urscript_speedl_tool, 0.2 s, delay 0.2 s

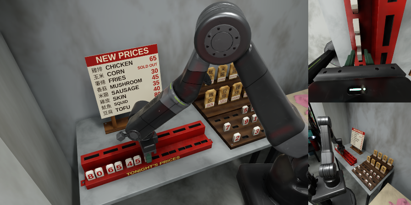R -63 663 509, 0 100 0, -33 0 94, 28. Base. Camera 685, -3 61 79, 100 5 0

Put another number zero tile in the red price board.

speedl(in_tool([-0.027, 0.003, -0.144, 0.00, 0.00, 0.00]), a=5)
rq_move(190)
set_base([0.000, 0.000, 0.00])
